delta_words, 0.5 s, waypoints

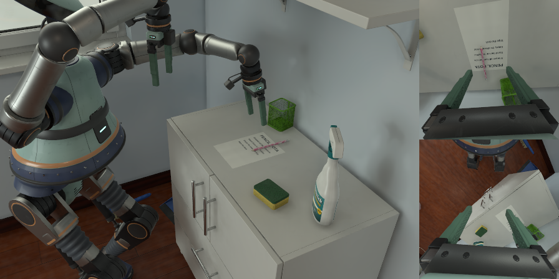R -140 504 1078, 0 100 0, 33 0 94, 80. L 157 725 1212, 17 99 1, -41 6 91, 80. Camera 846, 0 56 83, 100 1 0

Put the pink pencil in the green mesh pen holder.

R up 1 L right 26 up 28 near 18 tipaway 8 ccw 1 tipright 10
